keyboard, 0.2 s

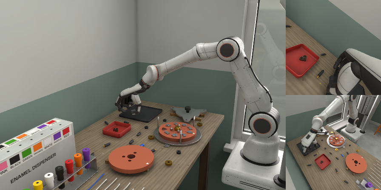R -92 607 1422, -8 100 -1, -93 -7 36, 16, tips 24 40 155, 24 94 156, 9 62 106, -14 57 94, -30 56 85. Base. Camera 648, 0 33 95, 100 1 0

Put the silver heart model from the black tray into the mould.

> d6 w14 q6
